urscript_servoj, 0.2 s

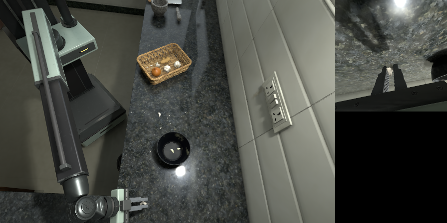R joints 18 367 45 -76 -76, 1008 -119 898, 44 58 -69, -80 60 0, 13. Torso joints 574. Camera 1015 -103 1716, -28 38 -88, 68 73 10
servoj([0.3064, 0.367, 0.7826, -1.3248, -1.3307])
rq_move(224)
set_torso([0.574])

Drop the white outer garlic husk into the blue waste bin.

servoj([0.3051, 0.368, 0.7764, -1.3257, -1.3283])
rq_move(227)
set_torso([0.598])
